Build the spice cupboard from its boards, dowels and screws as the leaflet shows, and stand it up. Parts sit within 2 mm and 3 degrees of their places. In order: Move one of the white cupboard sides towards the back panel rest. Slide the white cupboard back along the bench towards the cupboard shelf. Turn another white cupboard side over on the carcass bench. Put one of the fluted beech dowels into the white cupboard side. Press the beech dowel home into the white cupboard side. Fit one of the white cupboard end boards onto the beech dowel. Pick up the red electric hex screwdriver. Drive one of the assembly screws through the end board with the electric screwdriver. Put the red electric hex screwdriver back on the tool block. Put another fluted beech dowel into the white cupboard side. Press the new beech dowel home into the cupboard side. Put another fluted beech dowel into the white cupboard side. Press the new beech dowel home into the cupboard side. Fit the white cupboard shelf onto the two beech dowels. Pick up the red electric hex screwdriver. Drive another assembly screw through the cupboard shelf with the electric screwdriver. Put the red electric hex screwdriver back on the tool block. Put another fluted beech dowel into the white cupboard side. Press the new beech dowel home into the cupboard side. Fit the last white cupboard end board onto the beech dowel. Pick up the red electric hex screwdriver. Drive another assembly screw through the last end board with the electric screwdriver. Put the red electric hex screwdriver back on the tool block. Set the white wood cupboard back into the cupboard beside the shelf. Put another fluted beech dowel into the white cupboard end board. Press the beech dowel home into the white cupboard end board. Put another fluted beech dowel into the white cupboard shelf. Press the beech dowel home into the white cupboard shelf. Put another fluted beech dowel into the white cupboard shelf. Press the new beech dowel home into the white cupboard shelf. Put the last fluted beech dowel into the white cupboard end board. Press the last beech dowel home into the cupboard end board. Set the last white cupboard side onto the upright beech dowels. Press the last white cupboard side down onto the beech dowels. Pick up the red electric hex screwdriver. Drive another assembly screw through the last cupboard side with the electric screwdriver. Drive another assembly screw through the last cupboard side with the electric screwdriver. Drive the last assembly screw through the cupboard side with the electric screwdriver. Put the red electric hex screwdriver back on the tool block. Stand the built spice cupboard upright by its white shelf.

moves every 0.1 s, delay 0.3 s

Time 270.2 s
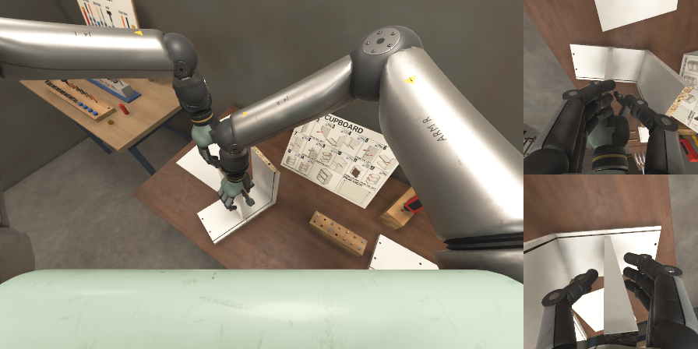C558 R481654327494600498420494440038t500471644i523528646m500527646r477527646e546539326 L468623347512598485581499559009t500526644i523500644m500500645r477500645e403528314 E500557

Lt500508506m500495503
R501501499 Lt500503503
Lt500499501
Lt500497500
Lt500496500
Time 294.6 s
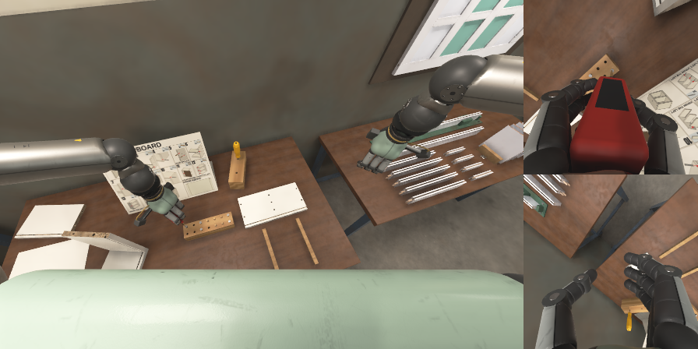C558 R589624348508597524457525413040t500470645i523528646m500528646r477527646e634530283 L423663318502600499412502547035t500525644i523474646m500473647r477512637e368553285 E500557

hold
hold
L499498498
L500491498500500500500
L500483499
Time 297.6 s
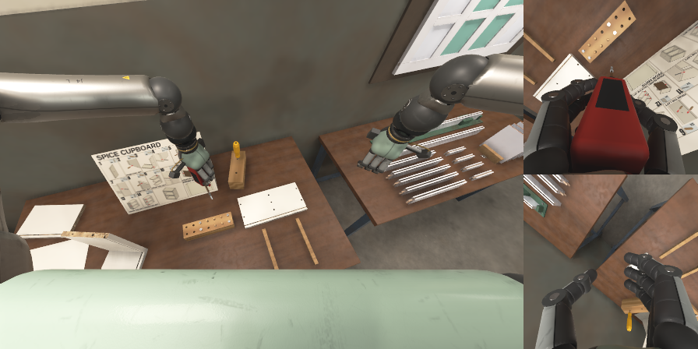C558 R589624348507597524457525413040t500470645i523528646m500528646r477527646e633530282 L450642346502600499412502547035t500526644i523474646m500473647r477512637e391542310 E500557

hold
hold
B499504500
B496512500
B493520500
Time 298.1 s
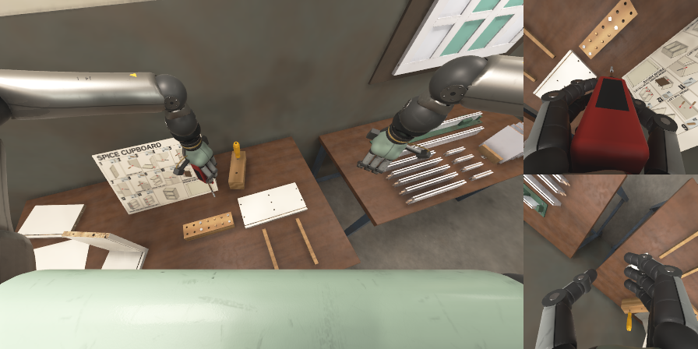C558 R589624348508597524457525413040t500470645i523528646m500528646r477527646e634530283 L452642348502600499412502548035t500526644i523474646m500473647r477512637e393542311 E500557

B491528500
B489536501
B487543501
B485548501
B483554500
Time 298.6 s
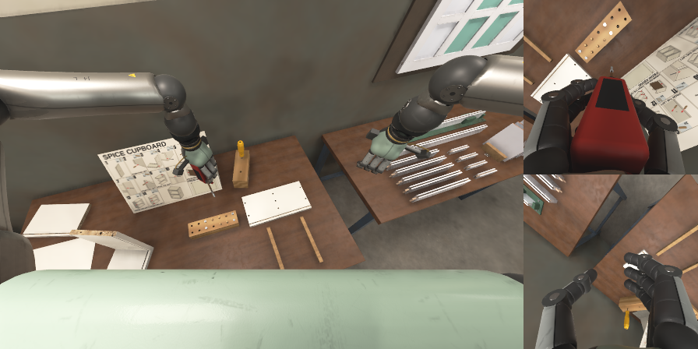C558 R588624348507597524457524413040t500470645i523528646m500528646r477527646e632529282 L451641347501600499412502548035t500526644i523474646m500473647r477512637e390542311 E500557

B481559500
B480561501
B479564501
B479566501
B479567501
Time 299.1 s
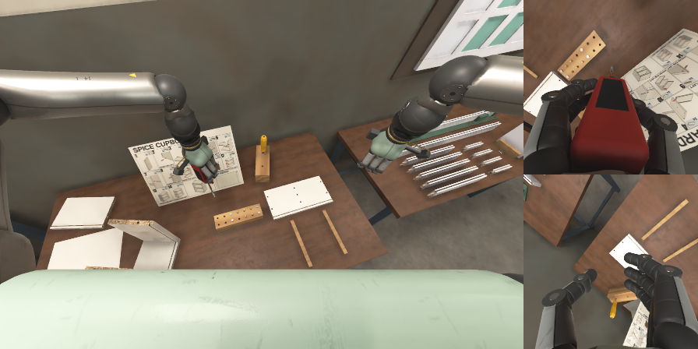C558 R589624348507597524457524413040t500470645i523528646m500528646r477527646e633530282 L451641347502600499412502548035t500526644i523474646m500473647r477512637e392542311 E500557

B479566501
B480564501
B481562501
B481558501
B483553501
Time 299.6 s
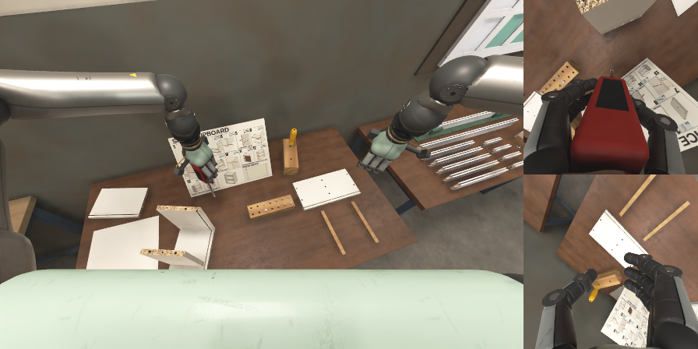C558 R589624348508597524457525413040t500470645i523528646m500528646r477527646e634530283 L452642348502600499412502548035t500526644i523474646m500473647r477512637e393542311 E500557

B485548501
B487542500
B489534500
B491527500
B494519500
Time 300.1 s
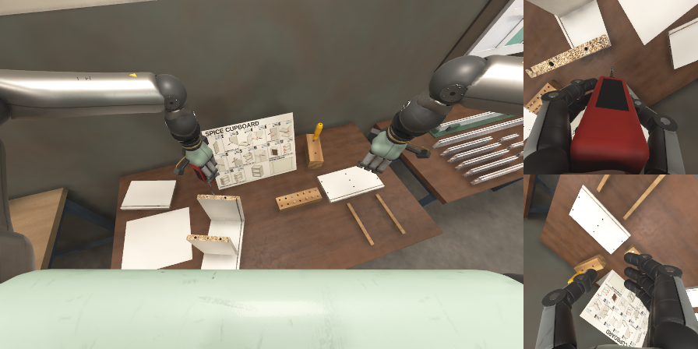C557 R589624348508597524457525413040t500470645i523528646m500528646r477527646e635530283 L452642348502600499412502548035t500526644i523474646m500473647r477512637e394542312 E500557

B497511500
hold
hold
hold
hold
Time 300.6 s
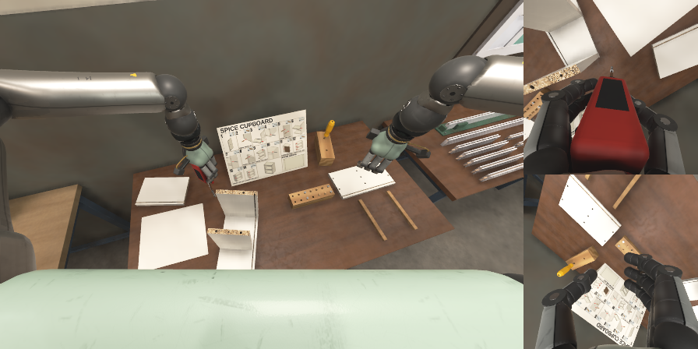C557 R590624348508597524457525413040t500470645i523528646m500528646r477527646e635530283 L452642348502600499412502548035t500526644i523474646m500473647r477512637e394542312 E500557

hold
Lt500465484m500531487
hold
hold
hold
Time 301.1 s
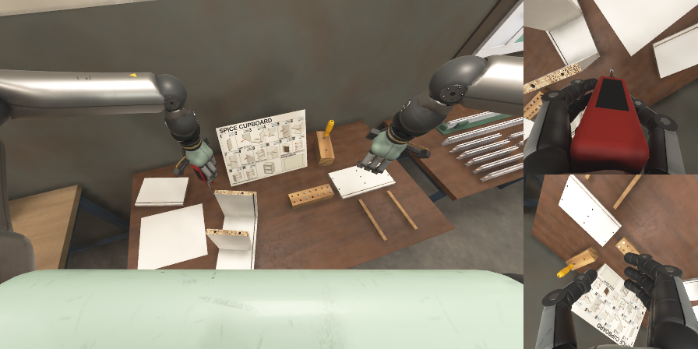C558 R589624348507597524457525413040t500470645i523528646m500528646r477527646e633530283 L452641347502600499412502548035t500526644i523474646m500473647r477512637e392542311 E500557

hold
R491500495500499500500 L492502494500495495500
R479502490499498500500 L482507489499489490500
R465503485498497500500 L473511484497485486500
R455504482497496500500 L469514482496483483500
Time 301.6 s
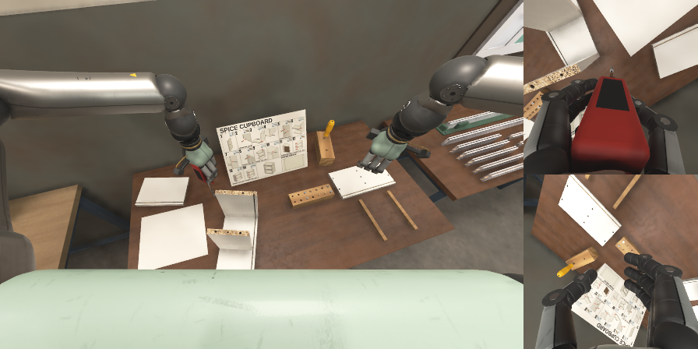C558 R589624348508597524457525413040t500470645i523528646m500528646r477527646e634530283 L452642348502600499412502548035t500526644i523474646m500473646r477512637e393542311 E500557

R449506479497496500500e472490533 L469515482495482482500
R446507477497495500500 L471514483494483483500
R447508477496495500500 L478510487495486487500
R448508477496495500500 L486506491496491491500
R447508477496495501500e455496534 L494502495498495495500
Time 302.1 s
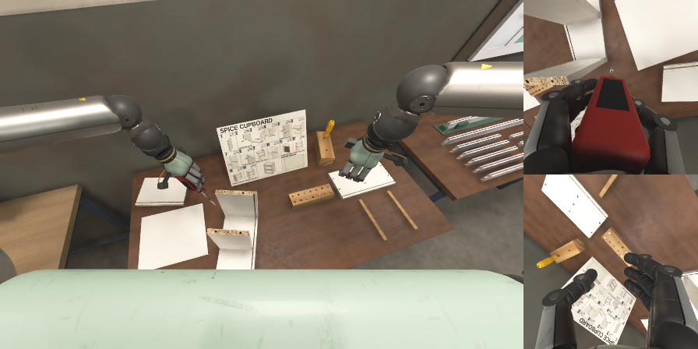C558 R571627340506598520462521410040t500470645i523528646m500528646r477527646e625527294 L440648340528596497406528521035t500526644i523474646m500473646r477512637e372550292 E500557

R448508477497495501500
R447508476497494501500
R446507476496494501500
R446507476496495501500
R447507476497495501500e445506517
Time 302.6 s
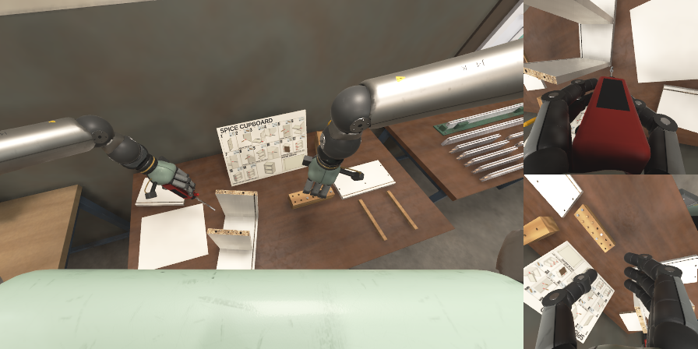C558 R541631328505599515471516406040t500470645i523528646m500528646r477527646e601524313 L433652336543590497410543505035t500526644i523474646m500473646r477512637e366554280 E500557

R448508477497495501500e446507513
R447507477497495502500e447510509
R447507476496495502500e447513505
R448508476496495501500e449512502
R447508477497495501500
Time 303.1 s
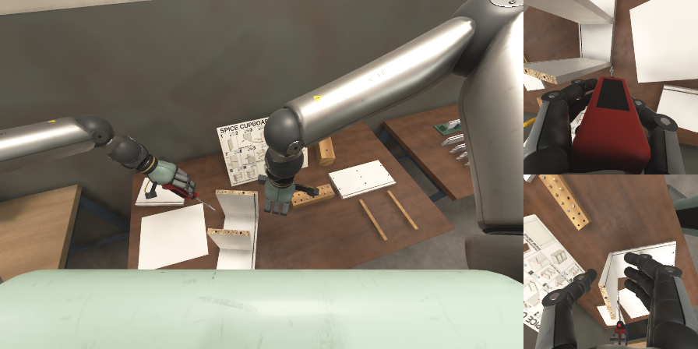C558 R512636316503600509480509402040t500470645i523528646m500528646r477527646e571528324 L433652336543590497410543505035t500526644i523474646m500473646r477512637e366554281 E500557

R449507477497495502500
R454506479498495502500
R462505482498496501500
R473503487498497501500
R484501492
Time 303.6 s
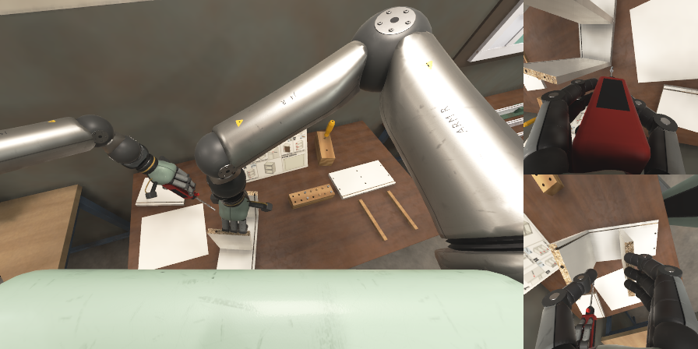C558 R482640303501600502490502401040t500470645i523528646m500528646r477527646e543534324 L433652336543590497410543505035t500526644i523474646m500473646r477512637e366554281 E500557

R493500496500499501500
hold
hold
hold
hold
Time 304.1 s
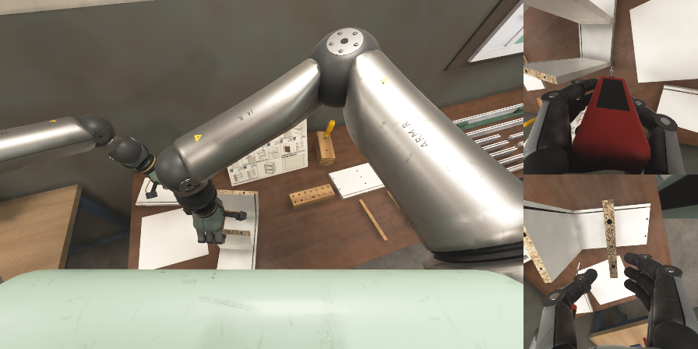C558 R469642298500600500494500400040t500470645i523528646m500528646r477527646e531538321 L434652337543590497410543505035t500526644i523474646m500473646r477512637e367554281 E500557

hold
R502500498
R504500498
hold
R502499499 L502498499
